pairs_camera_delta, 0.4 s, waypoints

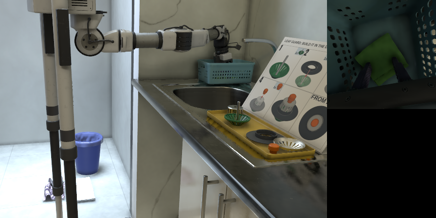R 316 -168 1739, 20 92 33, 30 26 -92, 49. Base. Camera 1196, 4 -96 -28

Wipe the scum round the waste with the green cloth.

position x=+1 y=+5 z=+2 rotation rx=+0.0 ry=+0.0 rz=+0.0 grip=-17 | base forward=+0 left=+0 turn_left=+0.0
